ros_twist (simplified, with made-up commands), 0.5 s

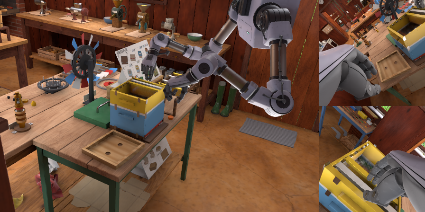R 521 -213 292, 3 9 -100, 35 93 10, 22, tips 15 28 124, 22 65 126, 5 65 126, -11 40 65, -27 37 59. L 430 300 408, 8 -5 -100, -87 48 -10, 23, tips 15 -28 125, 22 -66 125, 5 -65 125, -11 -40 66, -27 -38 60. Base. Camera 587 1450 962, -7 -89 -46, -100 4 8

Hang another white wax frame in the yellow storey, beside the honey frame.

right_twist: {linear: {x: -0.036, y: -0.039, z: -0.001}, angular: {x: 0.01, y: -0.01, z: 0.17}}
right_gripper: {position: 0.022}
right_thumb: {thumb_x: 0.000, thumb_y: 0.000, thumb_z: 0.000}
right_index: {index_x: 0.000, index_y: 0.000, index_z: 0.000}
right_middle: {middle_x: 0.000, middle_y: 0.000, middle_z: 0.000}
right_ring: {ring_x: 0.000, ring_y: 0.000, ring_z: 0.000}
right_little: {little_x: 0.000, little_y: 0.000, little_z: 0.000}
left_twist: {linear: {x: 0.000, y: 0.000, z: 0.000}, angular: {x: 0.00, y: 0.00, z: 0.00}}
left_gripper: {position: 0.023}
left_thumb: {thumb_x: 0.000, thumb_y: 0.000, thumb_z: 0.000}
left_index: {index_x: 0.000, index_y: 0.000, index_z: 0.000}
left_middle: {middle_x: 0.000, middle_y: 0.000, middle_z: 0.000}
left_ring: {ring_x: 0.000, ring_y: 0.000, ring_z: 0.000}
left_little: {little_x: 0.000, little_y: 0.000, little_z: 0.000}
cmd_vel: {linear: {x: 0.000, y: 0.000}, angular: {z: 0.000}}
